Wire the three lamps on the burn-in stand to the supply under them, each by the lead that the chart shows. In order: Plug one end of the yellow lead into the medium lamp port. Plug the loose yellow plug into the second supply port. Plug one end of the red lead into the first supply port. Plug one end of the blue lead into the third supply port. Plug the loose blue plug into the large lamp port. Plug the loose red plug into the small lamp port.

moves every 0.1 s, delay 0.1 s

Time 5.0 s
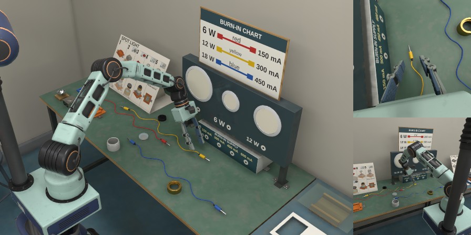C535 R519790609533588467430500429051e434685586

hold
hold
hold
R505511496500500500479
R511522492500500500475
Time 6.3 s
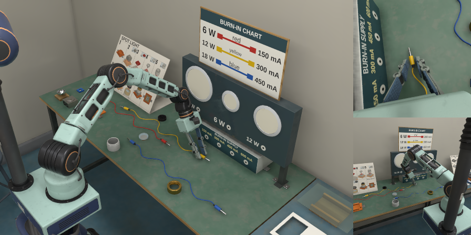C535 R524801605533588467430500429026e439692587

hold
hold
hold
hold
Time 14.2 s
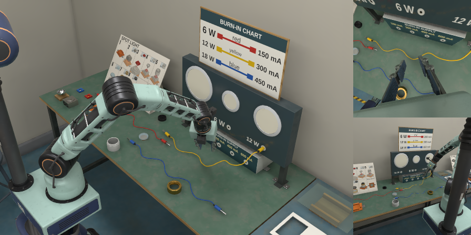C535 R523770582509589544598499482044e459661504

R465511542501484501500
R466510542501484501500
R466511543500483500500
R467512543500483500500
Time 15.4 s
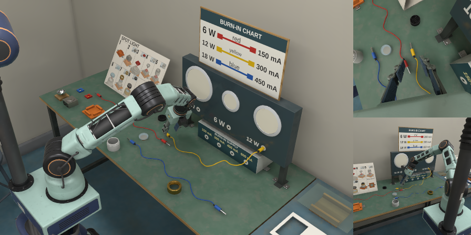C535 R489790634475589539585501553050e476685536

R499503504
R499501502
R500500501500500500500
hold
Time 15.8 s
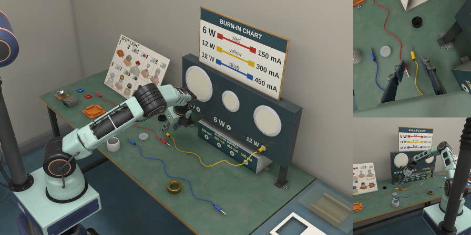C535 R489791635474588539584501555050e476686537

hold
hold
R498510505500500500479
R497520510500499500476
R497522511
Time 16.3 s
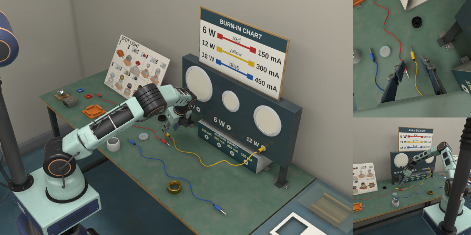C535 R489794636474588538583501555045e477689540

R497517508501500499500
R498510505
R498506503500500500474
R499502501500500500500
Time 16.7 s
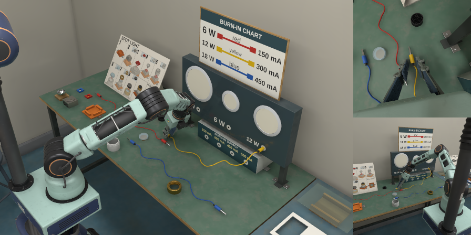C535 R488800640474588539583500556024e478693543

R500500500
hold
hold
R507487493500503500500
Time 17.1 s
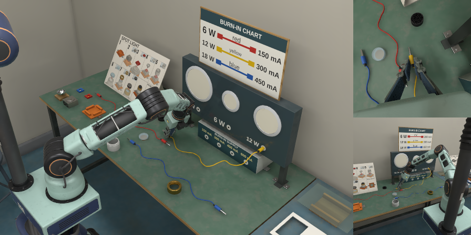C535 R487800640474588539583500556013e478693543

R514473485500507500500
R519466479500511500500
R521468478500515500500
R519475479500517500500
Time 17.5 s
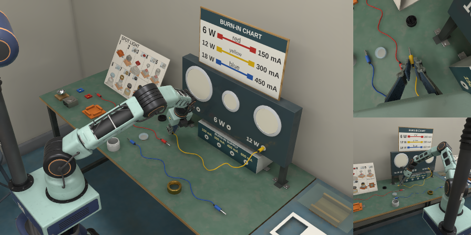C535 R494789633480588542590499544012e474681533

R516483481500518501500
R514489484500519501500
R511494486499518500500
R511497486499518500500
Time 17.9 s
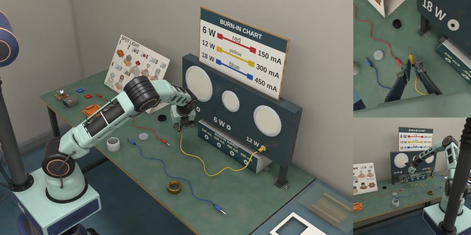C535 R501782625492588546599500517012e468672528

R510498487500518500500
R510498487500519500500
R509498487500519500500
R509498487500518500500
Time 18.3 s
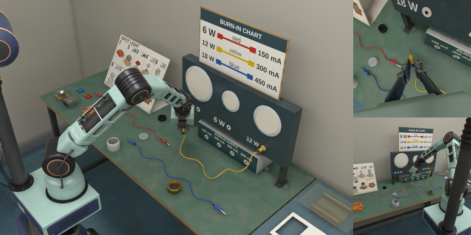C535 R505781619505588547599500489012e462665529

R510498487499518499500
R510498487499518499500
R510499487500519500500
R513502486500519500500
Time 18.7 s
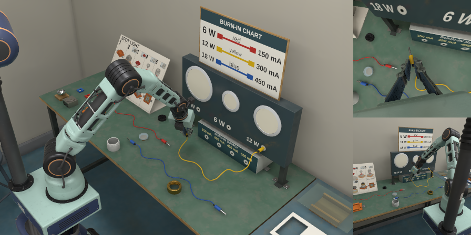C535 R509780613519588543592500461012e455659533

R516506486500518500500
R522513486500519500500
R527519486499518500500
R528523489499514500500
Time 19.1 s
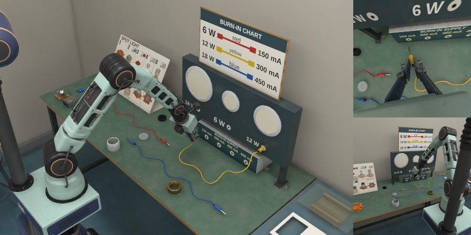C535 R518785607530588537577500437012e453660541

R527524491500511499500
R520519493500507499500
R510511497
R504504499
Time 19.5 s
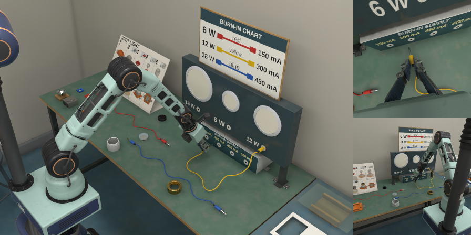C535 R528793604535588532568500426012e458666545

R501502499500501500500
R501500500
R500500500
hold
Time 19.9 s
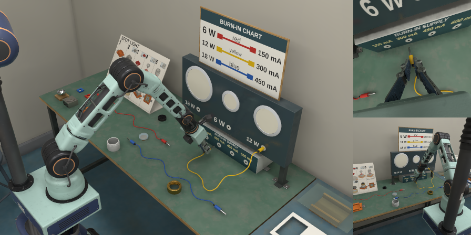C535 R529794604535588531567500426012e458667546

hold
hold
R504501501
R508502501499499501500
R510502503
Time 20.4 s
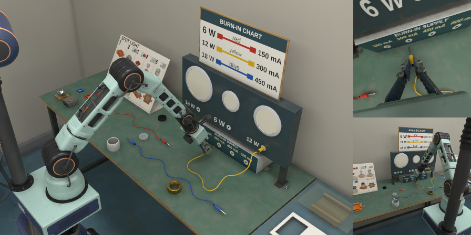C535 R530795604535588531567500426012e459668546

R509501506
R508500507
R508500507
R509500508
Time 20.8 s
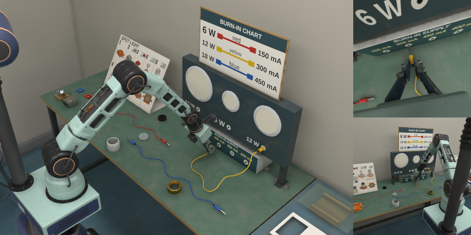C535 R534795606534589531568500426012e461671548

R512499511
R513498513
R514498514
R512499512
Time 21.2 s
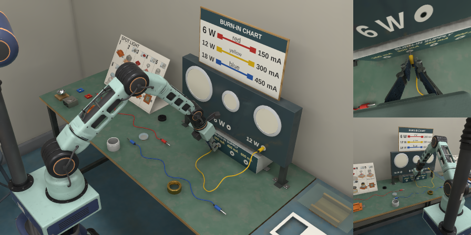C535 R538795610532590530567500426012e462674550

R511498511
R508498508
hold
hold
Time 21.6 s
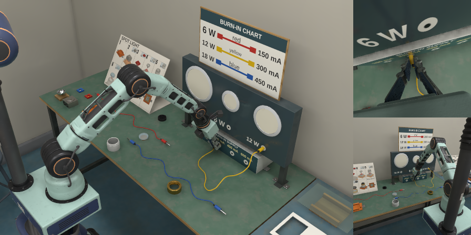C535 R540795612532590529567500426012e463676551

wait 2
R503499503
R500499501
R499499500
R499499499
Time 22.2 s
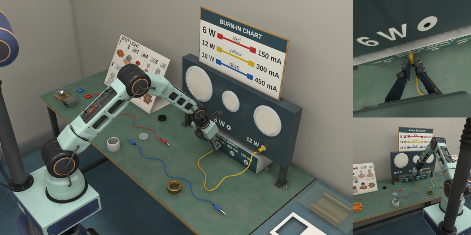C535 R540795612533589530568500426012e463675551

hold
R499499499500499500520
hold
hold
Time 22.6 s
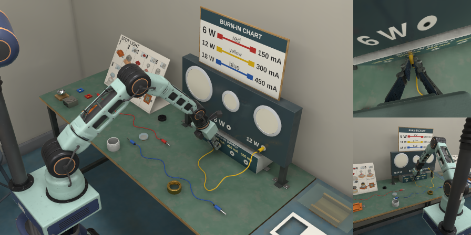C535 R540795611533589531568500427015e463675550

hold
hold
hold
R499498499500500500504
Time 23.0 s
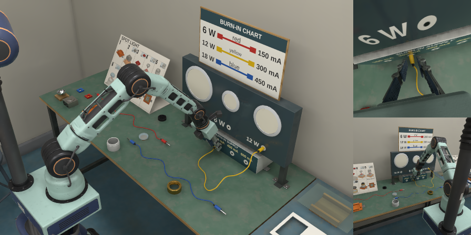C535 R539795611534589531568500427033e463675550

R495487495
R490475491500501500508
R483468485500504500500
R478471482500508500500
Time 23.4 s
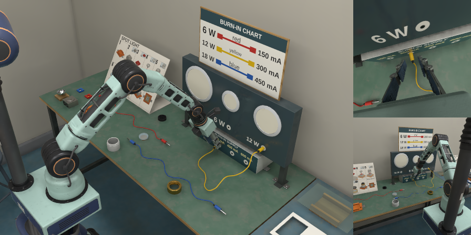C535 R535786607535589530566500425041e456666547

R477481482500513500500
R476491484500516501500
R475497492500517501500
R474498499500518500503
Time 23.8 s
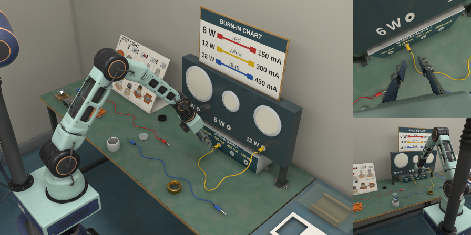C535 R524780601540589523548501412041e442658551

R474498507499519500500
R475497511499519500500
R474498514500518500500
R474498517500518500500
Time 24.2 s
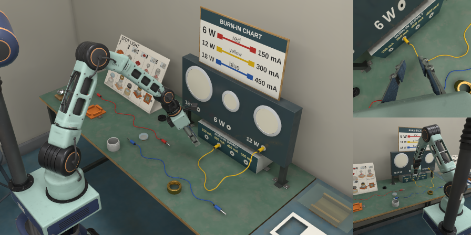C535 R513779605545589511522501402044e424658566

R474499518499518500500
R473499519499518499500
R473498519500518499503
R474499519500518500500
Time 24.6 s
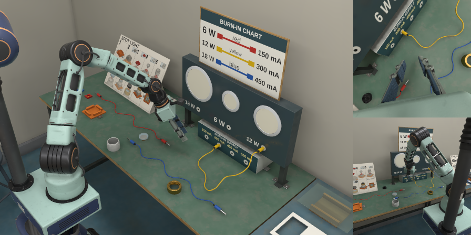C535 R501778612547588498494501400044e407665578

R475500519500518500500
R474501519499517500500
R475503519500517500500
R476506519500518500500
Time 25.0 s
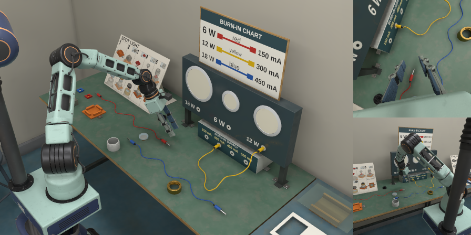C535 R490778621544588485467500405047e397674586

R478508519500518500500
R479511519500518500503
R480514519500517500500
R482517519500517501500
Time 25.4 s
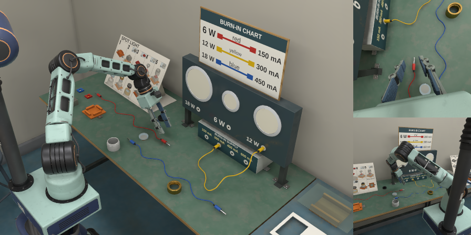C535 R480783629539588473443500418050e394686594

R485518518500516501500
R489517514500513500500
R493512509500508500500
R497506505501504500500
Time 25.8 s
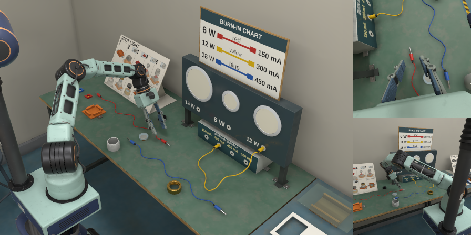C535 R475790636533588465428500431050e397697599

R499502502
R499501501
R499501500500500501500
R500500500
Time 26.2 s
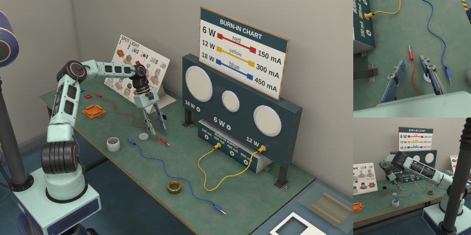C535 R475790636532588466427500432050e397697599

hold
hold
R506510496500501500480
R511521493500501500476
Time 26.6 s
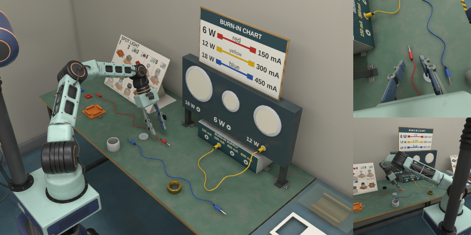C535 R476792636532588466426500432048e398698600

R511523492
R508517493
R505512495
R503507497
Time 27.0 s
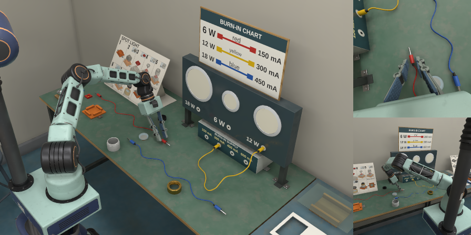C535 R479800633531588465426500433026e400702601

R501503499
hold
hold
R500499500500500500475
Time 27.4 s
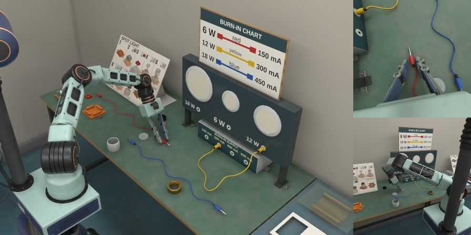C535 R480801632531588465426500433026e401702601

hold
hold
hold
hold
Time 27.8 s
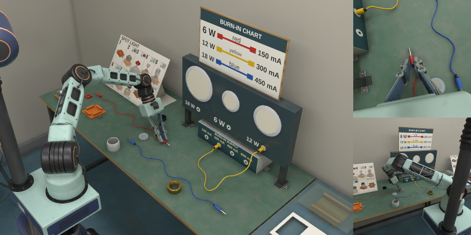C535 R480800632531588465426500433013e401702601

hold
hold
hold
R510489499500497499500
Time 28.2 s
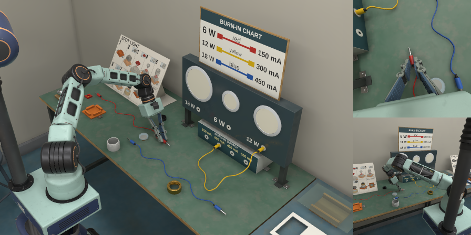C535 R480800632531588465426500433012e401702601

R521476497500492499500
R528469496500488500500
R530469495500485500500
R526474495500483500500
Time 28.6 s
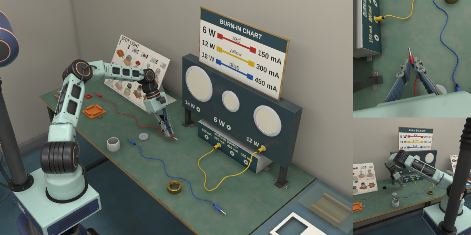C535 R491789631537588471439500421012e404693597

R522480494500482499500
R517487495499482499500
R514492496499482500500
R511495496500482500500
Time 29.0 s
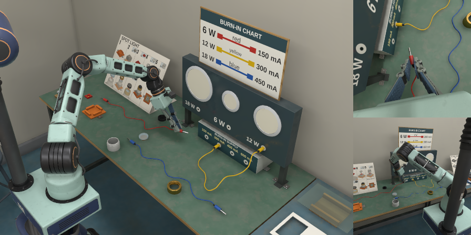C535 R499782629544588482463500407012e405683593

R510496496501482500500
R510497495500482499500
R509498496500483499500
R509497496500482500500
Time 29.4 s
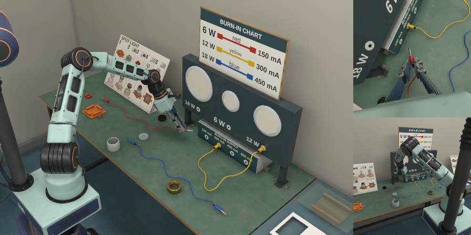C535 R503781627548588495490500401012e408675587

R509497495500482500500
R510499495500483500500
R509501495500483500500
R509503495500482500500
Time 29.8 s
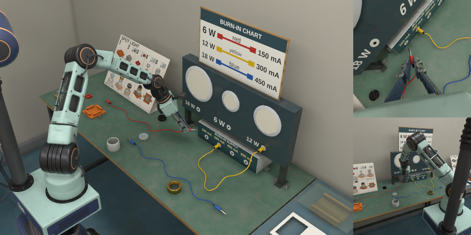C535 R507781625547588508517500401012e416667579

R509505494500482500500
R510509494500483501500
R510512494500483501500
R510515493500482500500
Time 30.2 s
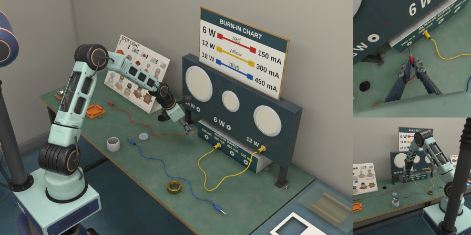C535 R511785622543588520543499410012e429664570

R509517493500482500500
R507518493500484500500
R506517494500487500500
R505511496500491500500
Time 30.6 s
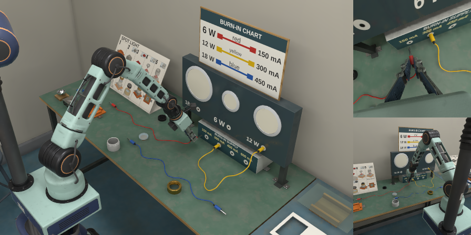C535 R515792619537588529563499423012e444665561

R503506498501495501500
R501503499
R500502499
hold
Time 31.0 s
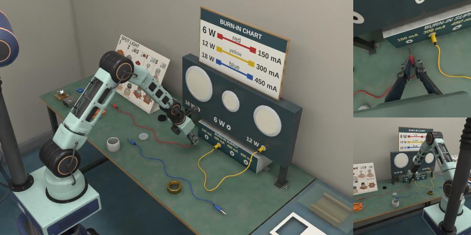C535 R516794619535588532567500426012e448666558

hold
hold
R504501500499499500500
R508502501499498501500
R510503503499498501500
